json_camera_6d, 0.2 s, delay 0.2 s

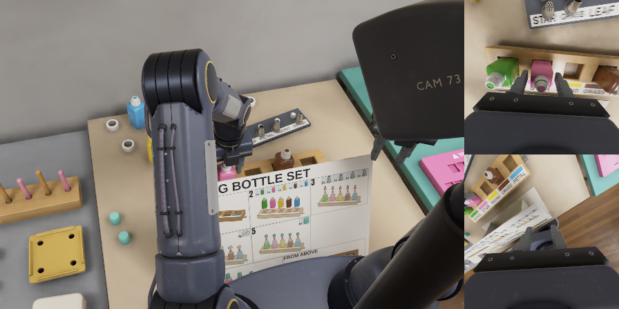R 301 2 827, -6 63 78, 97 21 -10, 38. L -16 41 1084, -6 62 78, 96 -19 22, 55. Base. Camera 951, 5 -63 -78
{"right": {"position": [0.301, 0.002, 0.827], "rotation": [0.231, -0.749, 0.621, 0.971, 0.214, -0.103], "gripper": 0.038}, "left": {"position": [-0.016, 0.041, 1.084], "rotation": [-0.282, -0.761, 0.585, 0.958, -0.186, 0.219], "gripper": 0.055}, "base": [0.000, 0.000, 0.000]}

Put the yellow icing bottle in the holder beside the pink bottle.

{"right": {"position": [0.301, 0.002, 0.827], "rotation": [0.231, -0.750, 0.620, 0.971, 0.214, -0.103], "gripper": 0.038}, "left": {"position": [-0.033, -0.007, 1.042], "rotation": [-0.257, -0.760, 0.597, 0.965, -0.163, 0.208], "gripper": 0.062}, "base": [0.000, 0.000, 0.000]}
